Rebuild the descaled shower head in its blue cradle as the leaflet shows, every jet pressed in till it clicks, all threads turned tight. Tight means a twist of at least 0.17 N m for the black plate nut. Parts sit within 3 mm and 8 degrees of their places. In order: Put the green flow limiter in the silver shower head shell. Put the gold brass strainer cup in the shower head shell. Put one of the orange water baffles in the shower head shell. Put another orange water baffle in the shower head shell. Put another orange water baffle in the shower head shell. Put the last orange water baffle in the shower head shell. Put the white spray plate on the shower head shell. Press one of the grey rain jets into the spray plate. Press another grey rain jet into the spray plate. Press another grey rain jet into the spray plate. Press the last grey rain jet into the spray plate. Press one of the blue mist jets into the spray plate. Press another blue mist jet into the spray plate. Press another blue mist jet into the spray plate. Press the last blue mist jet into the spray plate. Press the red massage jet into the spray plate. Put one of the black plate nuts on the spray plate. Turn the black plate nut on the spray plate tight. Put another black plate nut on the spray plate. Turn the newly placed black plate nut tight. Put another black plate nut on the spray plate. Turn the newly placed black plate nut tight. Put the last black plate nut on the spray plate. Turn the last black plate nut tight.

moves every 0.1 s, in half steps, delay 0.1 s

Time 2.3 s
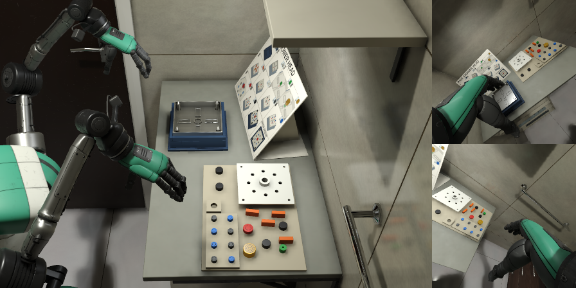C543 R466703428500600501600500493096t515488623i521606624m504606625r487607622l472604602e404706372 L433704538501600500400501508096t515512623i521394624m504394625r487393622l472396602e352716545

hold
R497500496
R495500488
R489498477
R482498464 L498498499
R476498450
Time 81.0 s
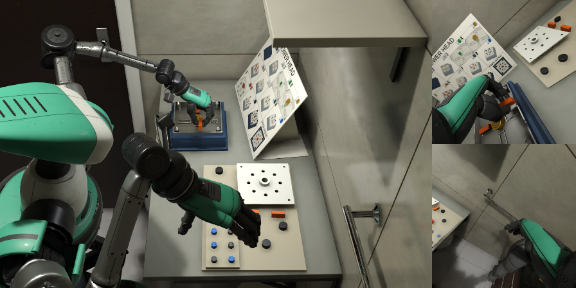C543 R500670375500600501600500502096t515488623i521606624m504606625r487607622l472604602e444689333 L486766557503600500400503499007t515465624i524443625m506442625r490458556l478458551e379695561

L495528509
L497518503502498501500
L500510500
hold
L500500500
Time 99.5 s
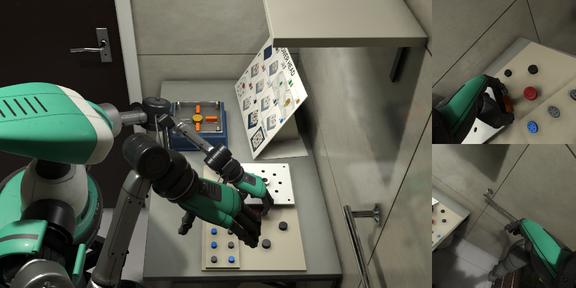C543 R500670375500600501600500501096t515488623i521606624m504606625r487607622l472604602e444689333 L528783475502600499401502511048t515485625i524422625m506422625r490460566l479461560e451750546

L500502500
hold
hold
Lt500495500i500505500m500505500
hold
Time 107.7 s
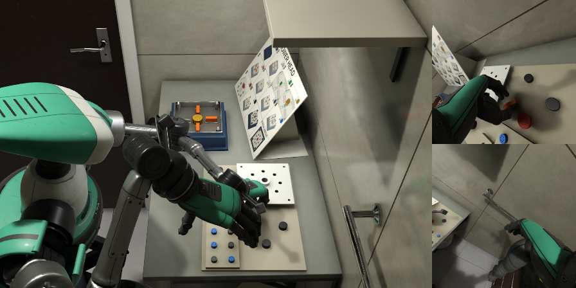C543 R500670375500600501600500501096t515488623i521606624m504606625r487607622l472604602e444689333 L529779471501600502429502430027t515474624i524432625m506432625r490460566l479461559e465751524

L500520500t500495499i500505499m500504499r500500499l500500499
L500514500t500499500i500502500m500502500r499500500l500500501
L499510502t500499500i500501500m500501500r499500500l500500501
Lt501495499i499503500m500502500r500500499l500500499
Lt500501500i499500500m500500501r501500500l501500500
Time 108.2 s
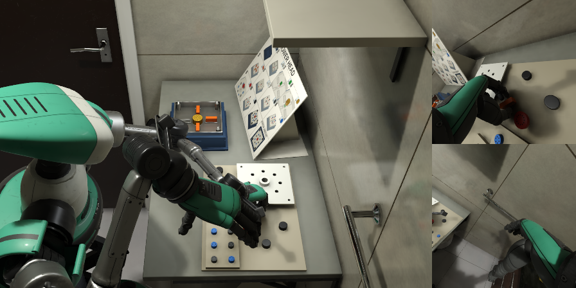C543 R500670375500600501600500501096t515488623i521606624m504606625r487607622l472604602e444689333 L529783472501600502429502430024t515473624i524435625m506434625r489460566l479461560e465752524

Lt500496499i500502499m500502499r500500499l500500499
Lt500501501i501498500m500499500r500500501l500500501
Lt500498500i500501500m500502499l500499500
Lt500501501i500500501m500501501l500500501
Lt500497501i500503501m500504501
Li500504500m500504500
Lt500495500i500506500m500505500
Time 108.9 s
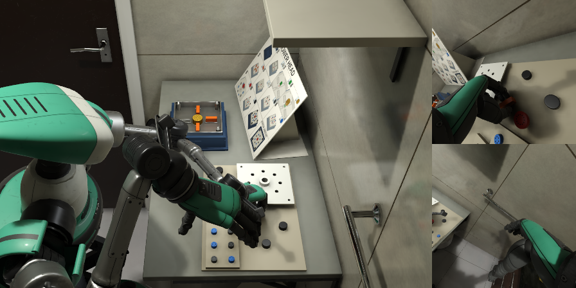C543 R500670375500600501600500501096t515488623i521606624m504606625r487607622l472604602e444689333 L529783472501600502429502430015t515469625i524439626m506439625r490460566l478461560e465752524

L500500500501498498500t500494500i500506500m500505500
L500500500501500498500t500494500i500505500m500505500
L498500499500502500500t500498499i500501499m500501499
Lt501493497i499503498m500503498r500500499l501500499
L500500500500498500500t501488495i499506497m500505497r500500497l501500497
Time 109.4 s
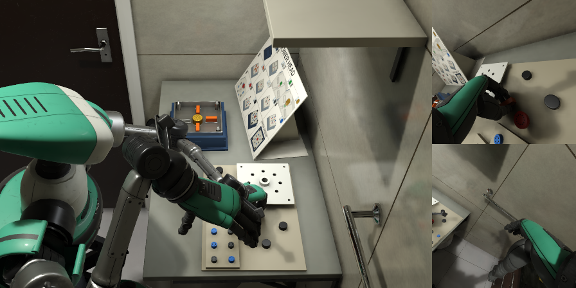C543 R500670375500600501600500502096t515488623i521606624m504606625r487607622l472604602e444689333 L529783471502600502429503430009t515466625i524442625m506442625r490460566l478461560e465752524

L500500500500498500500t501485495i499508498m500507497
L500498500500502500500r500500497l501500497
L500498500500502500500r500500497l501499497
L500496500r500500497
L500486500500498500500r500500497l500500498
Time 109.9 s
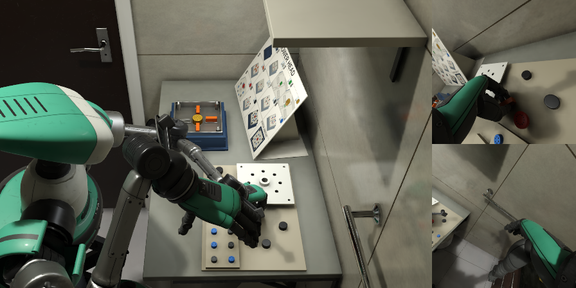C543 R500670375500600501600500501096t515488623i521606624m504606625r487607622l472604602e444689333 L529783471502600502429503430007t515465624i524443626m507442625r490460561l479460555e465752524

L497476503r500500497l500500498
L490468515500496500500e501482514
L482466534500492500500t502486495r500499498l500499498e499462536
L471466556500486500500e494440560
L461470571500482500500e485430574
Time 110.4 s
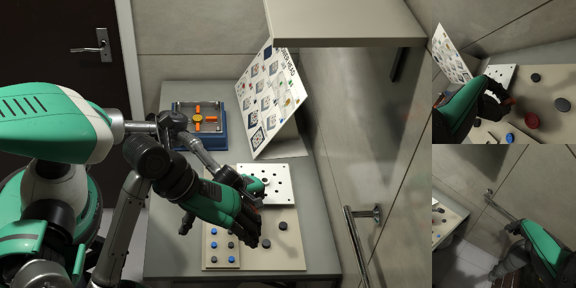C543 R500670375500600501600500502096t515488623i521606624m504606625r487607622l472604602e444688333 L525776478502600502433503426007t515465624i524443626m507442625r490459558l479460552e465744531

L453472583500480500500i498507497r499499499l500499499e471432578
L449474591499478502500e458438577
L447476594499478502500e448446574
L447478594500478503500m499506497r500499499l500499499e443456567
L447480594502478501500e437464562
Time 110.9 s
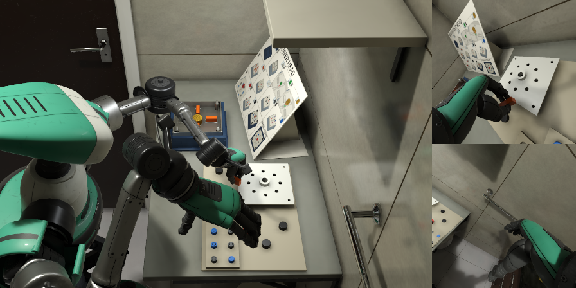C543 R500670375500600501600500502096t515488623i521606624m504606625r487607622l472604602e444689333 L512769502502600502449503414007t515465624i524443625m507442625r490458557l478458551e453729551

L447482594502476501500e430472558
L447484594502476501500e424478553
L448484595500478500500e419482546
L447486594499478502500e414486543
L447486594500478503500
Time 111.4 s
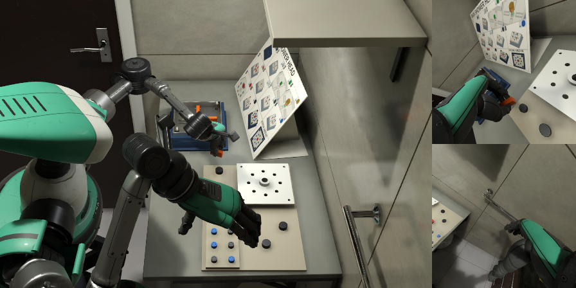C543 R500670375500600501600500502096t515488623i521606624m504606625r487607622l472604602e444688333 L498765527502600502468502405007t515465624i524443625m507442625r490458556l478458551e432724565

L447488594502476501500
L447490594502476501500
L447492594502478501500
L447496594502478501500
L448498592500478500500
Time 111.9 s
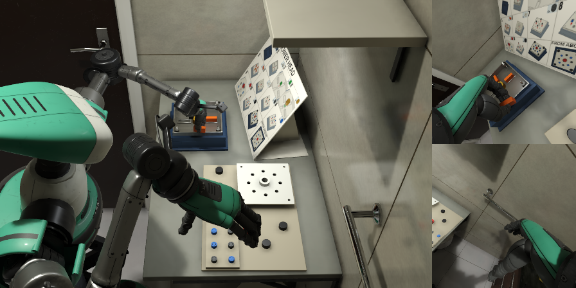C543 R500670375500600501600500502096t515488623i521606624m504606625r487607622l472604602e444688333 L483763552500600503488503401007t515465624i524443625m507442625r490458556l478458551e408720570

L451502589500478500500e423496501
L455508577503480500500
L464516561503484500500
L475526542500490500500
L486532525500494500500
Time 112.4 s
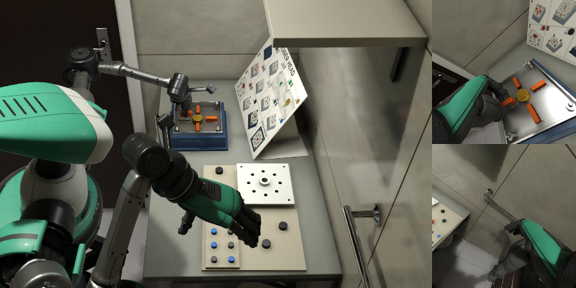C543 R500670375500600501600500501096t515488623i521606624m504606625r487607622l472604602e444688333 L473767570500600503504503400007t515465624i524443625m507442625r490458556l478458551e392719569

L494528510
L497520503
L500510500
hold
hold
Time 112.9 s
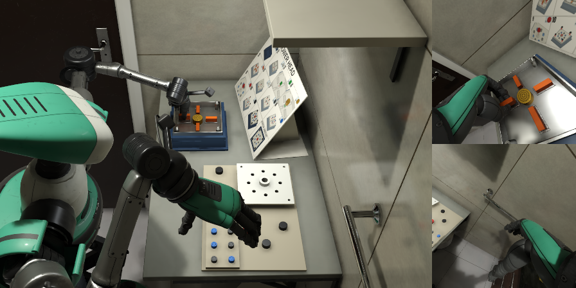C543 R500670375500600501600500502096t515488623i521606624m504606625r487607622l472604602e444689333 L472771572500600503505503400007t515465624i524443625m507442625r490458556l478458551e391719569

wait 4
L500504497
L498506496
L498506496
L498504499
L500504500
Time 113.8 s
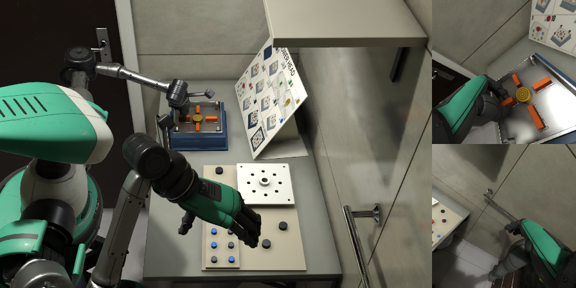C543 R500670375500600501600500501096t515488623i521606624m504606625r487607622l472604602e444689333 L472773571500600503505503400007t515465624i524443625m507442625r490458556l478458551e392719569

L500506500
L500506500
L500506500
hold
hold
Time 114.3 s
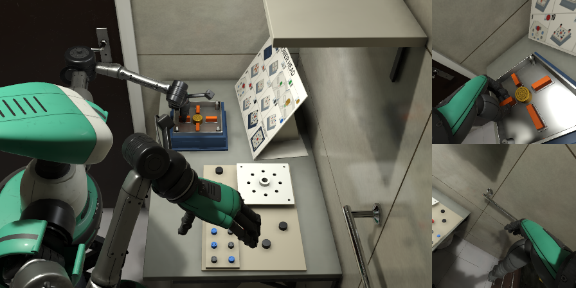C543 R500670375500600501600500502096t515488623i521606624m504606625r487607622l472604602e444688333 L472774571500600503505503400007t515464624i524443625m507442625r490458556l478458551e392718569

L500498500t502488496i498508497r500499500
L500492500
L499492502
L499494502500502500500
L499498502
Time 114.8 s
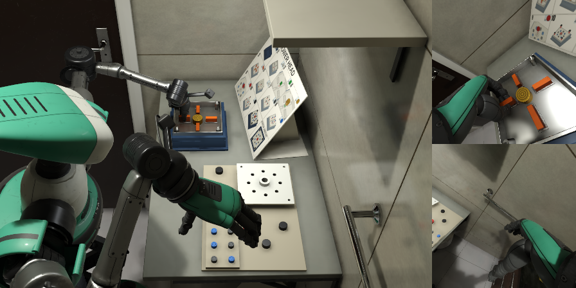C543 R500670375500600501600500501096t515488623i521606624m504606625r487607622l472604602e444689333 L472772571500600503505503400007t515465624i523443625m507442625r490457556l478458551e391718569

hold
L500504500
L500508500
L500508500
L500506500
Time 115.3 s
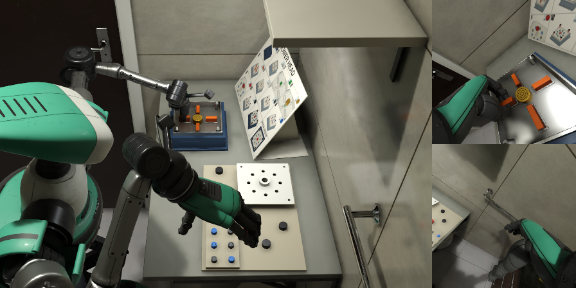C543 R500670375500600501600500502096t515488623i521606624m504606625r487607622l472604602e444689333 L472774571500600503504503400007t515465624i523443625m507442625r490457556l478458551e391718569

hold
hold
hold
L498500499500502500500t501494499i500504499m500503499
Lt500499500i500501500m500501500
Lt500501500i500499500m500499500
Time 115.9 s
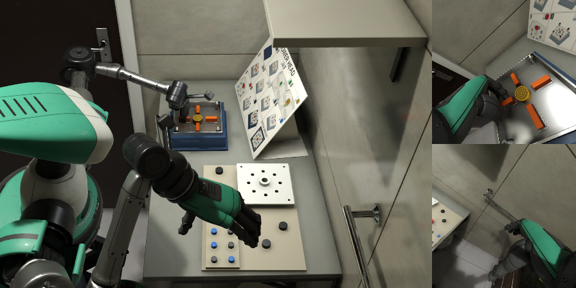C543 R500670375500600501600500502096t515488623i521606624m504606625r487607622l472604602e444689333 L472774571500600503503503400009t515466624i524442626m507442625r490457556l478458551e391718569

L499498502500498500500t500501500i499498500m500498500
L499498502500500500500t500501500i500497500m500497500
L500496500t500502500i500497500m500497500
L500486500t500508500i500491500m500492500r500502503l500502503
L501476498500502500500t500514500i500486500m500487500r500503504l500501503
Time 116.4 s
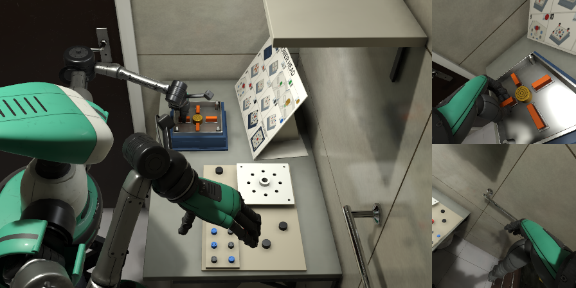C543 R500670375500600501600500501096t515488623i521606624m504606625r487607622l472604602e444689333 L472773571500600503503503400018t515469624i523437626m507437625r490458557l478458551e391718569

L506466487500510500500m500488500r500502506l501502506
L513462472500518500500l501501503
L521470457500526500500
L526482448500534500500r500500502l500500502
L528488445500538500500t500501500r500500502
